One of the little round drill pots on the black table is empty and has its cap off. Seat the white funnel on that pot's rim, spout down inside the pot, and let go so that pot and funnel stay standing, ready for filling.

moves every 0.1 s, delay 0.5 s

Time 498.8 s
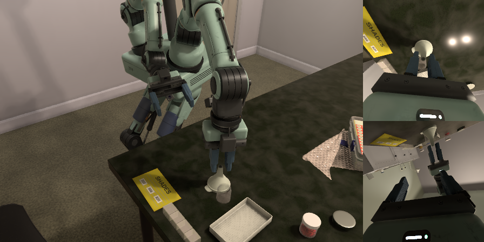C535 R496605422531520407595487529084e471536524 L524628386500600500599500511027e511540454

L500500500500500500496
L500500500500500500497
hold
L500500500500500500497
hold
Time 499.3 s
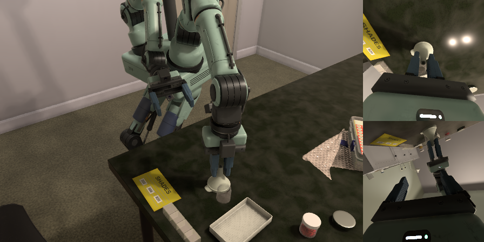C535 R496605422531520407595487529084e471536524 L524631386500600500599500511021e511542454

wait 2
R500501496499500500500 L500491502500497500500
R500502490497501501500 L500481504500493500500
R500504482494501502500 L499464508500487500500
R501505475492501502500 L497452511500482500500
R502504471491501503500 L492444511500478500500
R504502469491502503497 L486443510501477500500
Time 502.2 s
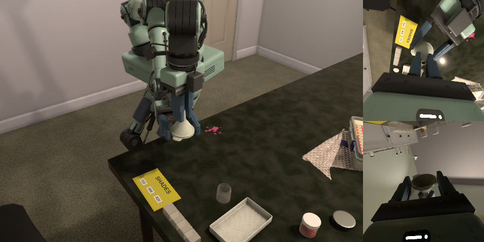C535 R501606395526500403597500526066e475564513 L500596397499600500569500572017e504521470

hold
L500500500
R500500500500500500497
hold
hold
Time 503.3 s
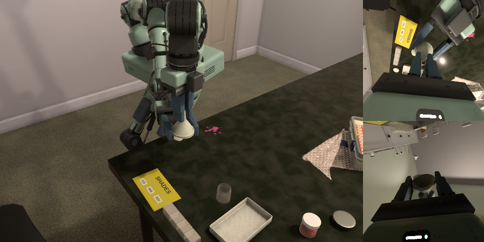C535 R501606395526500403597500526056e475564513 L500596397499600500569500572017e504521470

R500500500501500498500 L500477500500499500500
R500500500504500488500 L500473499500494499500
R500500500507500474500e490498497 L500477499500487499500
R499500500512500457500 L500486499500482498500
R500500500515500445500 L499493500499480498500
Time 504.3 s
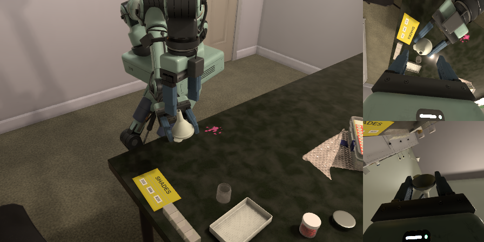C535 R501607395526500403594476525056e473563512 L500588397500600499560500580074e505520472

R500500500517500436500 L500500500499480497500
R500501500517499436500 L499500500499480498500
R500500500517499435500 L499500500499480498500
R500499500517500435500e475520497 L499500500499480498500
R500499500517500435500 L499502500499481498500
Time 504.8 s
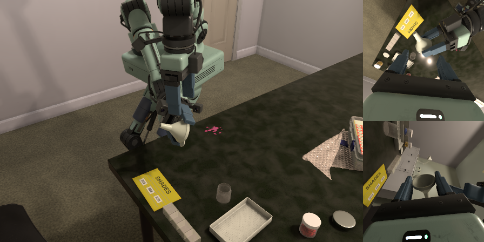C535 R501606395526500403527404507056e457565508 L500587397505600499532499595074e503519472

R500500500517500436500 L500509500500486498500
R500500500517500437500 L500520500
R500500500514500446500 L500536500
R500500500511500457500 L500548500
R500500500507500474500 L500551500
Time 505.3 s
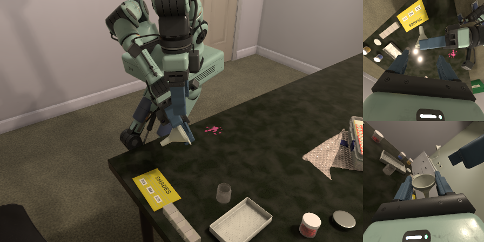C535 R501606395526500403447417485056e447572506 L499587397509600499507500600074e501520472

L500545500499500500497
L500532500
L500521501
hold
R500500500 L500505500
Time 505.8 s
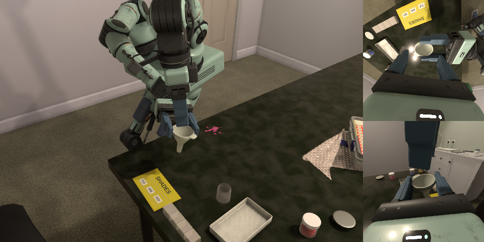C535 R501607395526500403404488474056e440582506 L499597397510599501494500600074e499522470

hold
hold
hold
L500500500500500500497
L500500500500500500496
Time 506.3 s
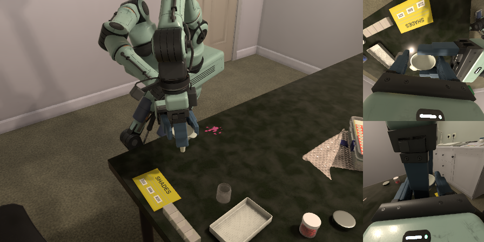C535 R501606395526500403403500474056e439583506 L499611397510599500494501600071e497525467

L500501500500500500497
hold
L500500500500500500497
hold
L500500500500500500497
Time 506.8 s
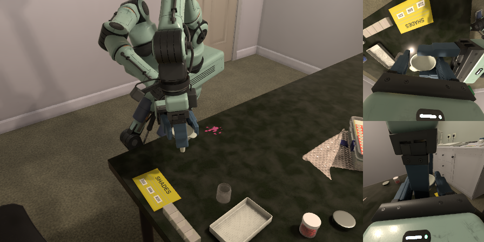C535 R501606395526500403403500474056e439583506 L499611397510599500494501600067e497525467

hold
L500500500500500500497
hold
hold
hold
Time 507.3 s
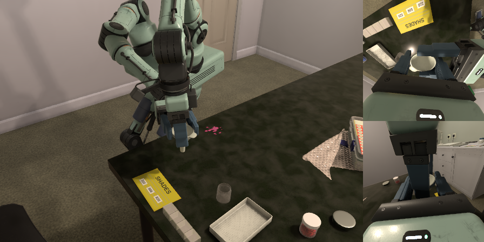C535 R501606395526500403403500474056e439583506 L499611397510599500494501600059e497525467

hold
R500500500500500500524
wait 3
R499500505500500500514 L502500495500503500500
R496500514 L504500485500507500500
R492500528e473488504 L514501473500512501500
R487500544e461484507 L527503462501517501500
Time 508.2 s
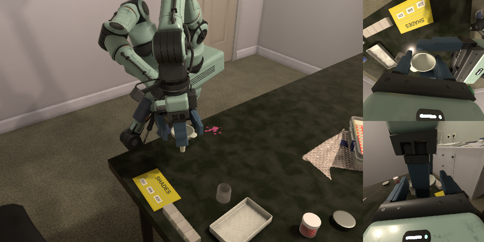C535 R501606395526500403403500474080e439583506 L499611397510599500494501600057e497525467

R486500551e458483510 L541505458501520501500
R486500550e461486511 L552506459500521501500
R489501540e472490509 L552507465500522501500
R492500528 L548508472499522502500
R496500517 L534510480500521501500
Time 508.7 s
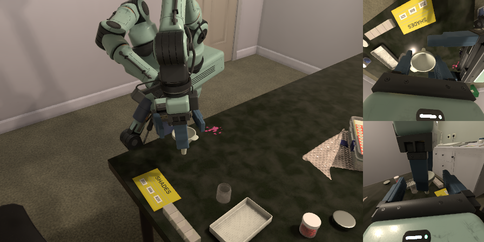C535 R500606399526500403403500474094e435582507 L501611393510599499500501600057e497528465

L521511488500517501500
L509510494500512500500
hold
hold
hold
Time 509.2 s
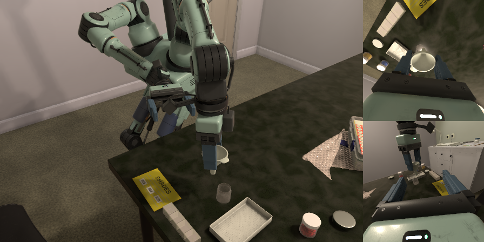C535 R495606417526500403403500474094e421576510 L519613378508600498530500595057e505543453

hold
L499510500
L499519500500500499500
L499527500
L500527500500500498500
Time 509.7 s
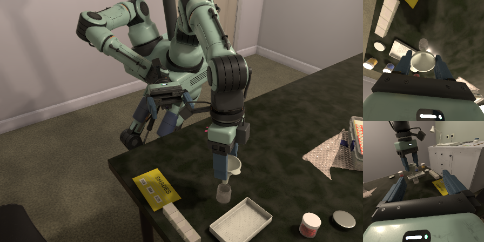C535 R494606419526500403403500474094e420576511 L525617375507600496545500589057e509548450

L500524500
L500519500
L500513500
L500509500
hold
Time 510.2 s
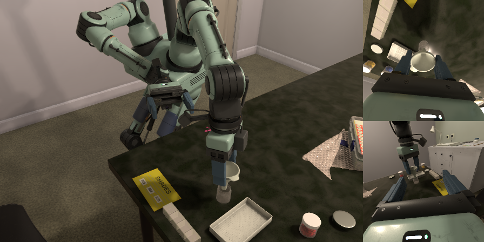C535 R494606419526500403403500474094e420576511 L525622375508600496545500589057e509549450

hold
hold
L500501500500500500523
hold
hold
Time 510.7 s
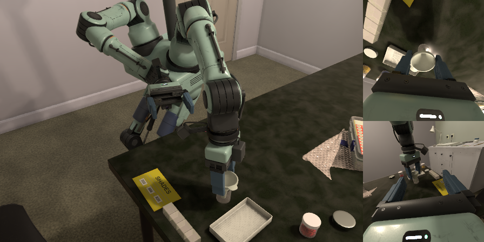C535 R494606419526500403403500474094e420576511 L525629375509600496545499589057e508552449

hold
L500495500
L499486500
L499472500
L498456501
L498448501
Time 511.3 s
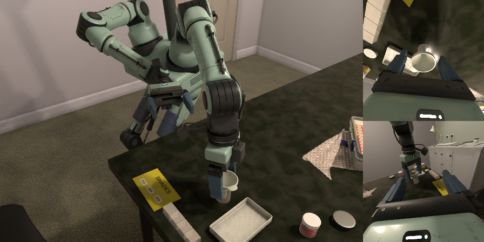C535 R494606419526500403403500474094e420576511 L525630375509600496545499589080e508552449

L498450501
L498461501
L499474501500500500500
L499484501
L500492500
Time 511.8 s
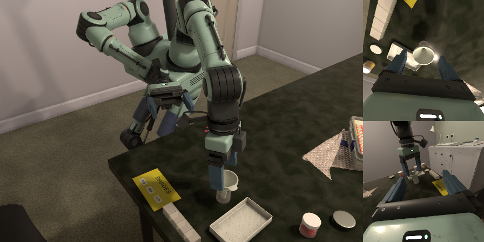C535 R494606419526500403403500474094e420576511 L524617375509600496545500589080e508547451

hold
hold
hold
hold
hold
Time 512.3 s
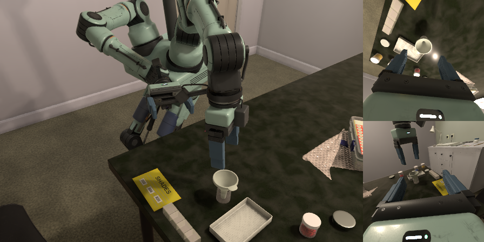C535 R494606419526500403403500474094e420576511 L524606375509599496545500589080e508544452

hold
hold
hold
hold
hold
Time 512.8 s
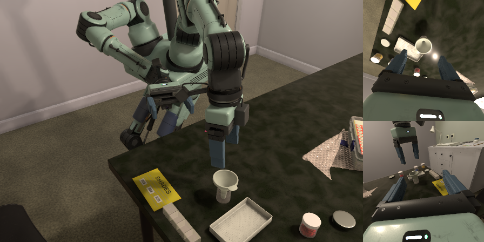C535 R494606419526500403403500474094e420576511 L524606375509600496545500589080e509545452

hold
hold
hold
hold
hold
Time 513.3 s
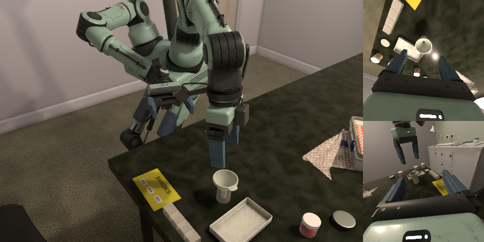C535 R494606419526500403403500474094e420576511 L524606375509600496545500589080e508545452

done
